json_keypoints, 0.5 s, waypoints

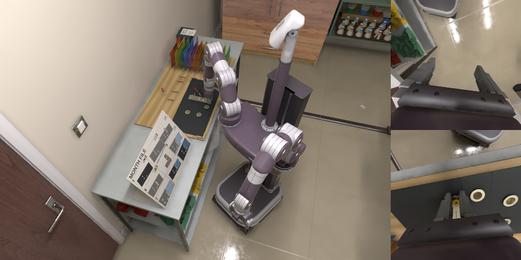R -54 -482 29, 0 0 -100, 86 50 0, 20. L 402 228 114, 0 0 -100, 0 100 0, 94. Base. Camera 791 480 1482, -34 -47 -81, -75 65 -6
{"right": {"points": [-53.6, -481.6, 149.3, -70.8, -492.2, 29.4, -36.5, -472.2, 29.3]}, "left": {"points": [401.7, 227.9, 234.1, 401.6, 285.1, 114.2, 401.6, 171.1, 114.0]}, "base": [0.0, 0.0, 0.000]}

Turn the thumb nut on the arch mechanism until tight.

{"right": {"points": [-43.9, -495.0, 149.0, -61.0, -505.2, 29.0, -26.7, -485.3, 29.0]}, "left": {"points": [402.2, 227.6, 233.9, 402.2, 284.8, 114.0, 402.2, 170.8, 113.8]}, "base": [0.1, 0.1, 0.000]}
